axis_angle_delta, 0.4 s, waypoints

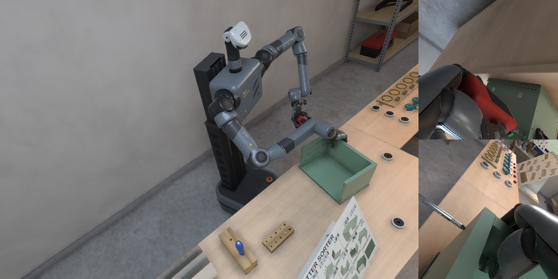R 552 85 116, 2 2 -100, 48 88 2, 9, tips 14 35 123, 25 60 125, 6 60 125, -14 61 121. L 375 182 128, 88 -48 1, 37 68 64, 35, tips 25 -22 123, 26 -73 125, 6 -73 124, -14 -66 121. Base. Camera 670 -934 1187, -51 51 -69, 81 55 -20

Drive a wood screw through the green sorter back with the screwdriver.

right position: -0.9 0.4 -1.6; rotation: -0.20 0.90 0.37 1.6; gripper: 0.0; thumb: 1.0 4.4 -2.6; index: -0.2 -2.8 -1.4; middle: 0.0 -1.5 -0.7; ring: 0.1 -0.7 -0.2
left position: -3.0 1.8 0.0; rotation: 0.88 -0.36 -0.30 0.7; gripper: 2.0; thumb: -0.1 -4.5 -2.1; index: -0.3 3.2 -1.1; middle: 0.0 1.5 -0.5
base: 0.0 0.0 0.0
